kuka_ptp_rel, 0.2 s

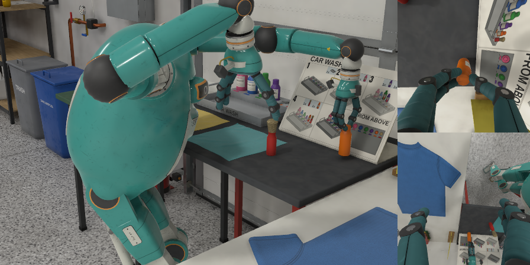R joints -48 92 97 115 -60 103 66, 289 -429 1115, 14 16 -98, -77 63 0, 126, tips 0 -75 146, 12 74 147, -12 74 147. L joints 109 25 -76 46 -88 89 80, 627 29 919, 1 -1 -100, 80 60 1, 15, tips 0 18 145, 12 -12 146, -12 -16 147. Torso joints 437. Base. Camera 218 -1568 1468, -3 94 -34, 100 3 -1

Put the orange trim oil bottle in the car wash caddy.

R: PTP_REL {A1 -0.01, A2 0.05, A3 -0.01, A4 -0.03, A5 -0.01, A6 -0.01, A7 0.01}
L: PTP_REL {A1 0.90, A2 0.13, A3 0.26, A4 -0.32, A5 0.38, A6 0.91, A7 -0.19}
L: GRIP(0.0)
L: SET_thumb({thumb_x 0.0, thumb_y -2.7, thumb_z -1.9})
L: SET_index({index_x 0.0, index_y 2.7, index_z -2.0})
L: SET_middle({middle_x 0.0, middle_y 2.1, middle_z -1.1})
